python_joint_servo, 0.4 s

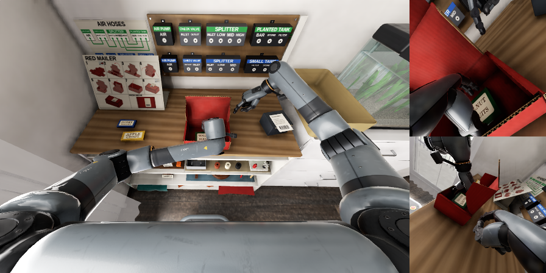R joints 48 43 -32 70 91 -82 -64, 641 -221 915, -1 0 -100, 9 100 0, 0, tips 35 77 95, 30 110 121, 6 40 65, -13 38 59. L joints 43 22 -70 96 9 -87 75, 539 -23 837, 0 16 -99, -100 0 0, 84, tips 16 3 123, 28 -97 125, 6 -97 125, -17 -97 121. Torso joints 680. Base. Head 0 55. Camera 123 0 1424, 57 0 -82, 0 -100 0
right.servo_j([0.834, 0.757, -0.554, 1.226, 1.586, -1.428, -1.110])
right.gripper.move(0.000)
right.move_thumb(0.035, 0.077, 0.095)
right.move_index(0.030, 0.110, 0.121)
right.move_middle(0.006, 0.040, 0.065)
right.move_ring(-0.013, 0.038, 0.059)
left.servo_j([0.742, 0.383, -1.226, 1.675, 0.153, -1.521, 1.317])
left.gripper.move(0.084)
left.move_thumb(0.016, 0.003, 0.123)
left.move_index(0.028, -0.097, 0.125)
left.move_middle(0.006, -0.097, 0.125)
left.move_ring(-0.017, -0.097, 0.121)
torso.move(0.680)
base.move(0.000, 0.000, 0.000)
head.move(-0.002, 0.961)

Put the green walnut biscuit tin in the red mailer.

right.servo_j([0.834, 0.757, -0.554, 1.227, 1.585, -1.428, -1.109])
right.move_thumb(0.036, 0.077, 0.094)
right.move_index(0.030, 0.109, 0.121)
right.move_middle(0.006, 0.040, 0.064)
right.move_ring(-0.013, 0.038, 0.060)
left.servo_j([0.764, 0.446, -1.145, 1.865, 0.214, -1.673, 1.270])
left.move_thumb(0.016, 0.004, 0.123)
left.move_index(0.028, -0.098, 0.125)
